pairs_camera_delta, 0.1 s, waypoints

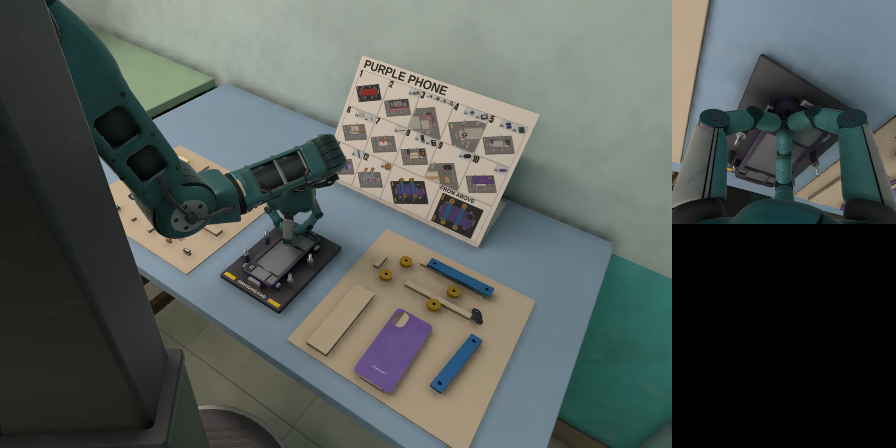R -92 24 987, -5 73 69, 83 42 -38, 11, tips 0 -13 136, 12 7 137, -12 7 137. Base. Camera 719, 6 -73 -68

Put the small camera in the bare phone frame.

position x=+0 y=-3 z=-3 rotation rx=+0.0 ry=+0.2 rz=-0.3 grip=+2 thumb thumb_x=+0 thumb_y=-1 thumb_z=+0 index index_x=+0 index_y=+0 index_z=+0 middle middle_x=-1 middle_y=+1 middle_z=+0 | base forward=+0 left=+0 turn_left=+0.0
